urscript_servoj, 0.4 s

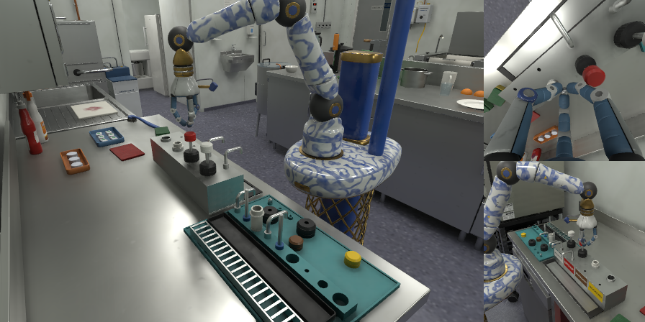R joints 25 22 -17 90 7 70 -54, 435 -284 1116, 0 1 -100, 98 20 0, 9, tips 0 -12 147, 11 7 147, -11 6 146. Torso joints 586. Base. Camera 993 511 1429, -64 -63 -43, -70 72 -1
servoj([0.4338, 0.3795, -0.2881, 1.5643, 0.1195, 1.2150, -0.9432])
rq_move(239)
set_thumb([0.000, -0.012, 0.147])
set_index([0.011, 0.007, 0.147])
set_middle([-0.011, 0.006, 0.146])
set_torso([0.586])
set_base([0.000, 0.000, 0.0000])

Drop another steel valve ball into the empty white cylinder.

servoj([0.5368, 0.5516, -0.2843, 1.4703, 0.1673, 1.1363, -1.0488])
rq_move(255)
set_thumb([0.000, -0.003, 0.142])
set_index([0.000, -0.001, 0.140])
set_middle([0.000, -0.001, 0.140])
